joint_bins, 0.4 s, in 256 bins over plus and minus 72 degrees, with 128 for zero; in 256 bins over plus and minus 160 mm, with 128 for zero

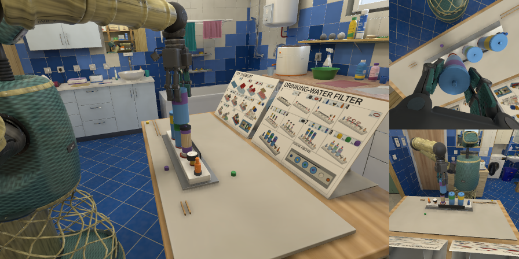R joints 138 34 64 103 -52 -87 -90, 658 -95 275, 1 0 -100, 52 85 1, 54. Torso joints 474. Base. Camera 671 -818 431, 4 93 -37, 100 -7 -5

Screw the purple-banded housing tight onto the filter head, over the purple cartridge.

126 129 126 129 126 130 127 101 128 128 128 128
